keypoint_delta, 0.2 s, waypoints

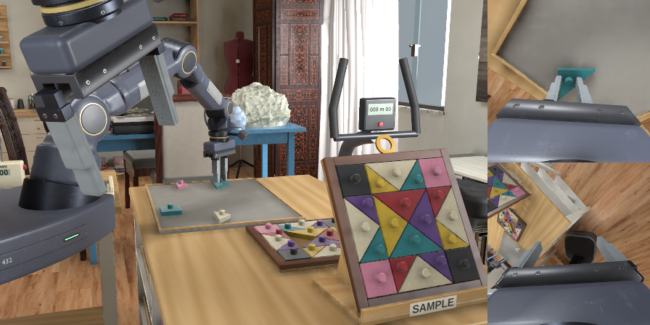R -103 72 465, 19 92 34, -41 39 -82, 110. L -79 361 1614, 0 100 0, -57 0 -82, 28. Base. Camera 1197, 0 19 98, 100 1 0

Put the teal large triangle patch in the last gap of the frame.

R500500500500500499500500500 L500501499509500514491500487 B500500500
